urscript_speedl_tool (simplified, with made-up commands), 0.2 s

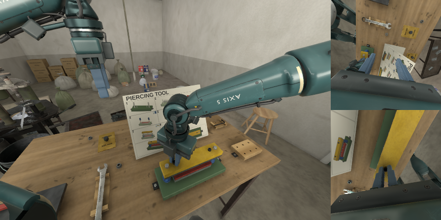R 32 350 232, 1 100 0, 83 -1 -56, 11. L -173 114 299, 0 100 0, -37 0 93, 58. Base. Camera 473, 0 53 85, 100 0 0

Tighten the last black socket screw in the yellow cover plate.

right: speedl(in_tool([0.000, 0.000, 0.002, 0.01, -0.01, -2.25]), a=5)
right: rq_move(196)
left: speedl(in_tool([0.000, 0.000, 0.000, 0.00, 0.00, 0.00]), a=5)
left: rq_move(121)
set_base([0.000, 0.000, 0.00])
